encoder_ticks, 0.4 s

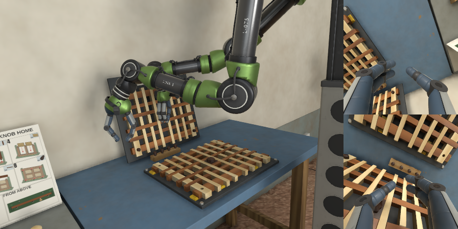R joints -39 41 44 -38 -96 -74, 585 100 181, 0 0 -100, -39 92 0, 20, tips 0 -19 145, 12 18 146, -12 18 146. L joints 21 1 108 -18 -73 -153, 484 411 207, 0 0 -100, 67 74 0, 21, tips 0 20 145, 12 -19 147, -12 -19 146. Torso joints 770. Base. Camera -251 863 494, 70 -67 -25, -70 -70 -8
1604,2512,2551,1610,951,1205,20,0,-19,145,12,18,146,-12,18,146,2289,2056,3278,1847,1223,305,21,0,20,145,12,-19,147,-12,-19,146,770,0,0,2048

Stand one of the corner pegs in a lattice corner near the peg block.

1604,2512,2544,1611,957,1209,21,0,-19,145,12,19,146,-12,19,146,2289,2054,3271,1847,1231,307,21,0,20,145,12,-18,147,-12,-18,146,728,0,0,2048
